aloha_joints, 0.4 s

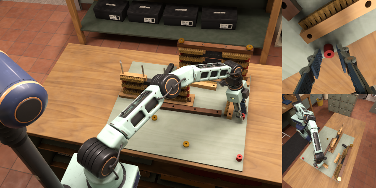R joints 23 79 -35 41 20 59 -111, 567 -468 862, -9 -28 -96, 95 -31 0, 37. Torso joints 429. Base. Camera -403 -382 2131, 60 26 -76, 27 -96 -11
[0.407, 1.384, -0.603, 0.721, 0.354, 1.035, -1.942, 0.27, 0.429, 0.000, 0.000, 0.000]

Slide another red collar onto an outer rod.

[0.402, 1.386, -0.609, 0.722, 0.349, 1.034, -1.936, 0.00, 0.429, 0.000, 0.000, 0.000]
